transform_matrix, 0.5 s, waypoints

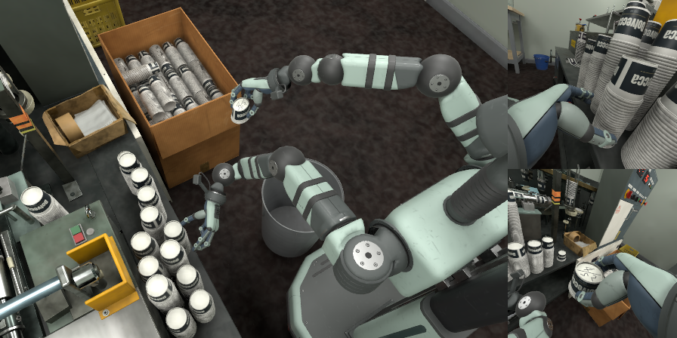R 570 206 917, -13 47 -87, 94 34 4, 37, tips 13 16 104, 20 66 105, 5 66 105, -9 36 47. L 413 467 670, 2 89 -45, 100 -3 -1, 73, tips 13 2 105, 20 -86 105, 6 -81 105, -8 -34 54. Camera 28 545 1726, 40 -29 -87, -51 -86 5
right matrix: -0.318 0.939 -0.132 0.570 0.814 0.342 0.469 0.206 0.485 0.041 -0.873 0.917; gripper: 0.037; thumb: 0.013 0.016 0.104; index: 0.020 0.066 0.105; middle: 0.005 0.066 0.105; ring: -0.009 0.036 0.047
left matrix: 0.023 1.000 0.017 0.413 0.448 -0.026 0.894 0.467 0.894 -0.013 -0.448 0.670; gripper: 0.073; thumb: 0.013 0.002 0.105; index: 0.020 -0.086 0.105; middle: 0.006 -0.081 0.105; ring: -0.008 -0.034 0.054

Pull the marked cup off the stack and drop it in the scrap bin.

right gripper: 0.022; thumb: 0.015 0.032 0.101; index: 0.019 0.059 0.104; middle: 0.005 0.059 0.103
left matrix: 0.009 0.995 0.095 0.433 0.611 -0.081 0.788 0.421 0.792 0.050 -0.609 0.666; gripper: 0.071; thumb: 0.012 0.002 0.105; index: 0.020 -0.084 0.105; ring: -0.009 -0.034 0.054
